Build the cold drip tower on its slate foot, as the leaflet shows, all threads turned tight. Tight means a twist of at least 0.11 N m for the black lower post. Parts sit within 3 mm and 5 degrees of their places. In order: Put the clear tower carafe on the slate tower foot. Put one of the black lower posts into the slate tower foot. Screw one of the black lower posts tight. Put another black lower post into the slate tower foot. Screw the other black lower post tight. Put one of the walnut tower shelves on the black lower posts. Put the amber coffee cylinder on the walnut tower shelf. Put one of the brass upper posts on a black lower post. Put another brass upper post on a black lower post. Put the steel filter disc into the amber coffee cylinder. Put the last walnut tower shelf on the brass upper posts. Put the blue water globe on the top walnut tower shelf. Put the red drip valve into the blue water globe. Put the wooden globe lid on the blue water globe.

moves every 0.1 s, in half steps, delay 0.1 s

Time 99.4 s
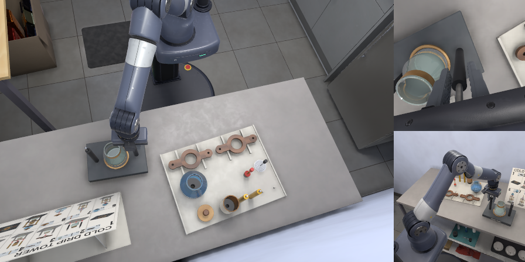C567 R467747333500600500599500517027e485638400

R499498503501390502500
R500498500501390502500
R500498500500390500500
R501498502500388500500
R499498503501388502500
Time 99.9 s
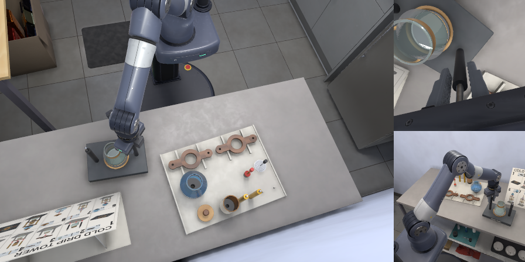C567 R467747333500600500535500594027e485638400

R501500502501392502500
R501500502500392500500
R501498502500390500500
R499498503500390500500
R500498500500396500500
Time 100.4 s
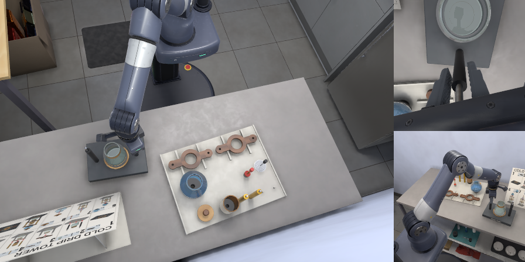C567 R467747333500600500437500578027e485638400

R498498501500436500500
R501498502498478501500
hold
R501498502500500500500
hold
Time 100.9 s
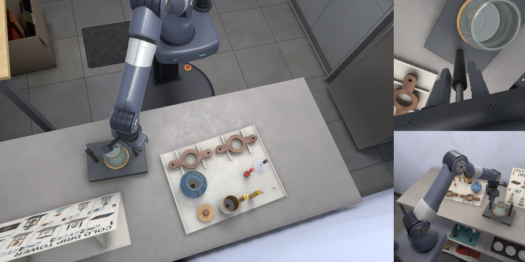C567 R467747333500600500412500548027e485638400

hold
R499500503500500500473
hold
hold
hold
